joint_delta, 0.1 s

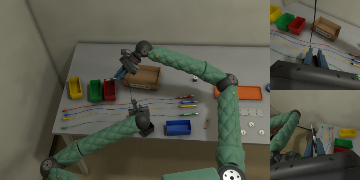R joints 92 43 -66 95 -55 69 -36, 800 -76 1125, 0 82 -57, 100 0 0, 13. L joints 85 24 -80 123 37 -86 -104, 702 -129 919, 75 -29 -60, -35 -94 0, 18. Torso joints 463. Camera -131 279 2349, 53 -26 -81, -50 -86 -6

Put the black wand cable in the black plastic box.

R500500500500500500500488 L500485503443546495488526
